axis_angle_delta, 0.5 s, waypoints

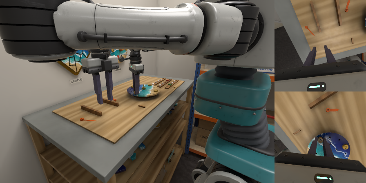R 499 10 59, 0 0 -100, 88 -48 0, 23. L 419 285 121, 0 0 -100, -2 -100 0, 37. Base. Camera -15 566 334, 63 -69 -35, -75 -67 -2

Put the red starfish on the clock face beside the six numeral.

right position: 0.0 0.0 0.1; gripper: 3.4
left position: 0.0 0.0 0.0
base: 0.0 0.0 0.0
